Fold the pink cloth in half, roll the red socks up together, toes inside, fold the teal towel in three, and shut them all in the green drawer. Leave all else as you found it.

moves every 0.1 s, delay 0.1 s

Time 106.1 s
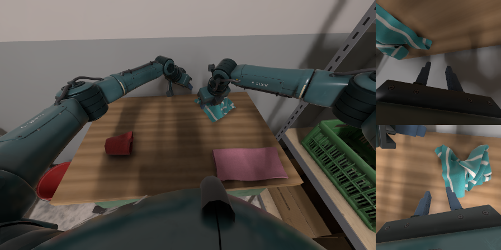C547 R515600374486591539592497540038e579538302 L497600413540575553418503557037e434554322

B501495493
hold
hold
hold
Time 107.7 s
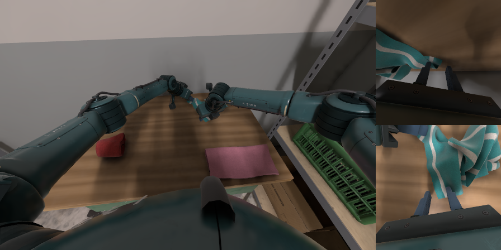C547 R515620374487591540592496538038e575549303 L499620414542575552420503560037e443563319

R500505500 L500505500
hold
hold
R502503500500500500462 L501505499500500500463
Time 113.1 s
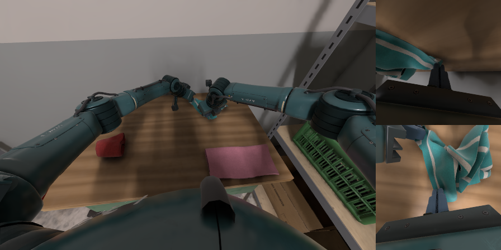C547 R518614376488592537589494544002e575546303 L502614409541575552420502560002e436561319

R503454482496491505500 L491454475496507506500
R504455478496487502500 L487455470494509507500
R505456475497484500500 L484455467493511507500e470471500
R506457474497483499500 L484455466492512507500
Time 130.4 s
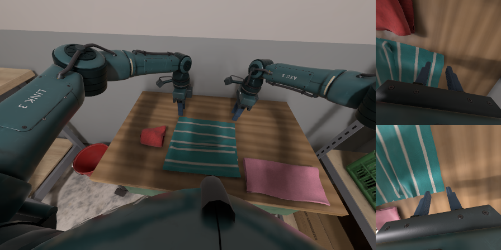C547 R546608365481598499517504598038e587538299 L490608375499600496518504598038e442535323

hold
hold
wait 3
R500503500 L500504501
R500508501 L501509502
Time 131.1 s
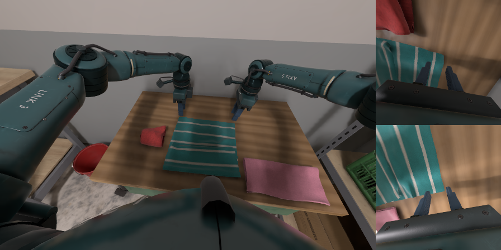C547 R546608365481598500517504598038e587538299 L490609375499600496518504598038e442536323

R500515503499500500500 L502516502499500500500
R499519503498499501500 L503521503498499500500
R499519503498499501500 L502522503
R500517502 L501519502499499500500
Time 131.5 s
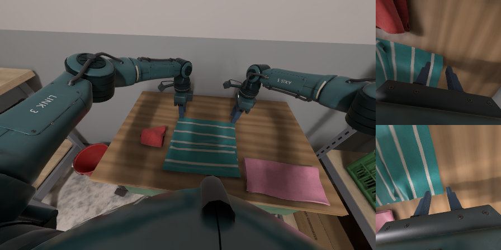C547 R545615366480598497516506598038e583543301 L491616377499600494517506598038e447542323

R499514501 L500514501
R500512500 L501511500
R500508500 L500508500
R500505500 L500505500
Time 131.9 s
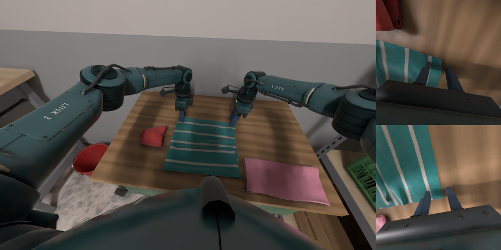C547 R545621367480598497516507598038e582546301 L491621377499600494516507598037e449546323

L500505500
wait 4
R500501501
hold
R500501501
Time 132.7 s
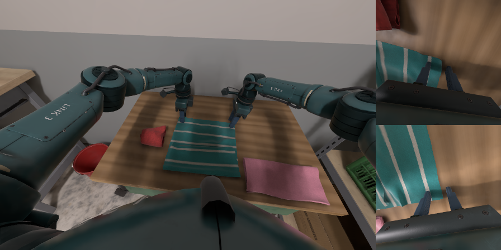C547 R545622367480598497516506598038e581547301 L491622377499600494516506599037e448546323

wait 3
R500502501
R500503501
R499504501
hold
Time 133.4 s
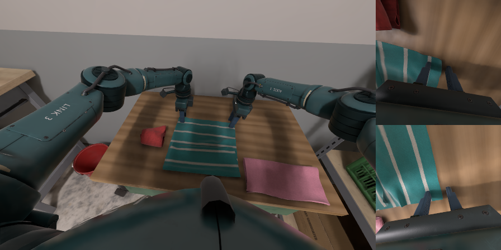C547 R545622367480598497517506598038e581547302 L491622377499600494516506599037e448546323

R499504500
hold
hold
R499504499499500500462 L500504498499500500463
R499504497 L500504496
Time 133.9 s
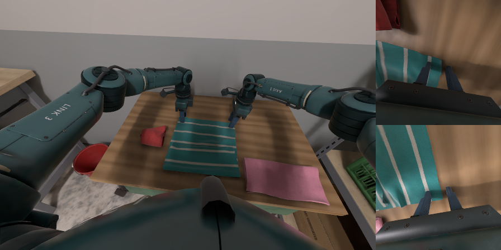C547 R545622367481598498517506598038e581547301 L491622377499600494516506599038e448546323

R498504494 L499503494
R498503490 L498503490
R498503491 L499502490
R499504493 L499502492
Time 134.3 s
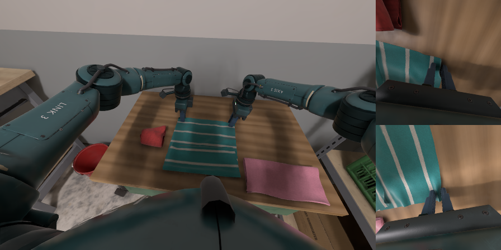C547 R545622365481598497517506598006e584546300 L491622375499600494516506599007e445544323

R499504495 L499503495
hold
hold
R500504498
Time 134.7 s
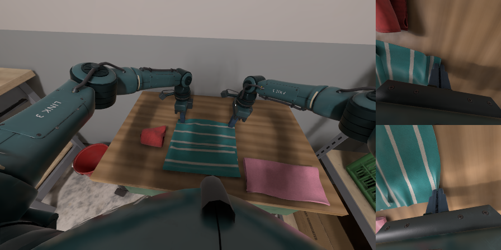C547 R544622364481598497517506598002e585546300 L491622373499600494516506599002e444544323

hold
hold
R500497495502500500500 L498495496503500499500
R500489490505500499500 L497487490506500499500
R499477483508499499500 L496476483509500499500
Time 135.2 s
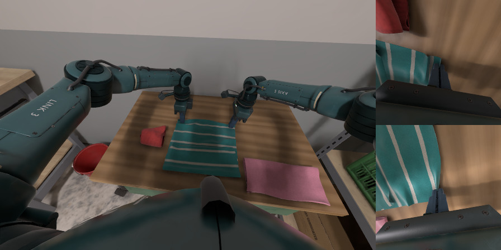C547 R544620361481598501517502599002e589543298 L490619371500600498516502599002e438540323

R497470476510499499500 L495469475511500498500e463464496
R496469468512500498500 L493468466513500497500e462460492
R495472460513500498500 L492471458513500498500
R493480454513500498500 L491479452513500498500
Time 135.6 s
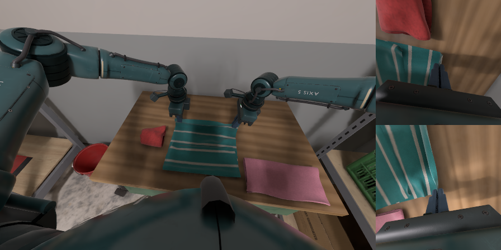C547 R543607349484597519516483597002e604531288 L487607358503599517516483597002e422524320

R493488451513500498500 L490487448513500498500
R493497450513499498500 L490496446514500498500
R493505449513499497500 L489504446514500498500
R494513451512500497500 L489512449513500498500
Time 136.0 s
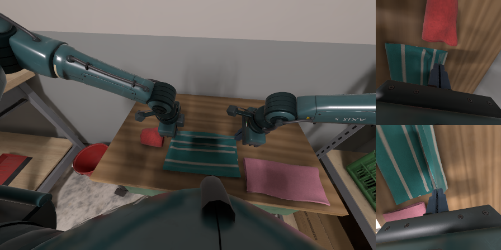C547 R540604327487591539514463592002e613529279 L483604335507592537515462591002e413518316

R495519454512500497500 L489518453513500498500e509516506
R496523462510500497500 L491522460510499499500e515524510
R498526470507500498500 L493525468507499500500e514534511
R499523480504500498500 L494523479e507535507
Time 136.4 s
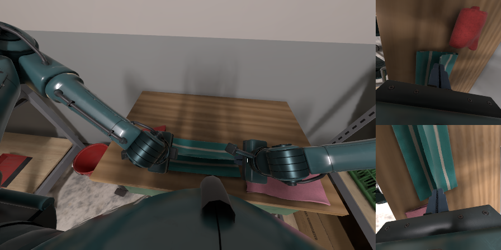C547 R537612311488584553513449585002e614539278 L480612317510586551514448584002e416528319

R501518489 L496517489e502526503
R502511495 L497510495e499515501
R502506499499501499500 L498505499500500501500
hold
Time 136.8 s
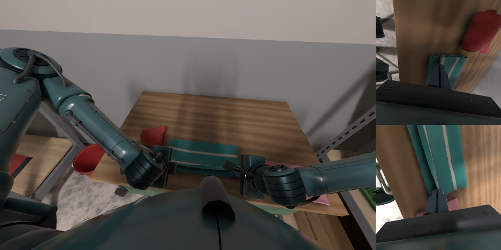C547 R537617307488583554514448584002e614544278 L480617314510585552514447584002e416536320

hold
R500500500500500500500 L500500500500500500500
hold
hold
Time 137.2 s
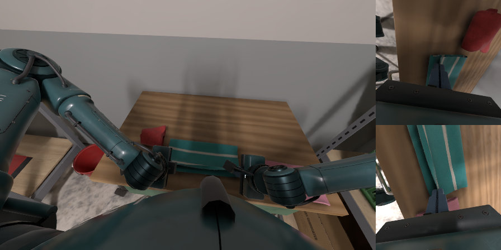C547 R537617307487583554514448584002e614544278 L480617314511585552514447584002e416536320

hold
hold
hold
R500500500500500500500 L500500500500500500500
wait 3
R500500500500500500528 L500500500500500500528
R500500500
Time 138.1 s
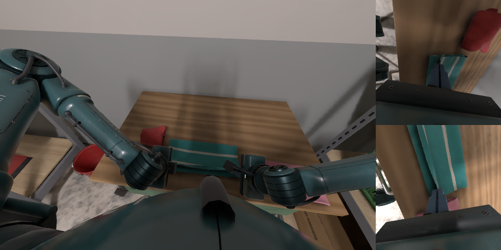C547 R537617307487583554514448584009e614544278 L480617314511585552514447584006e416536319

L500500500
hold
hold
hold
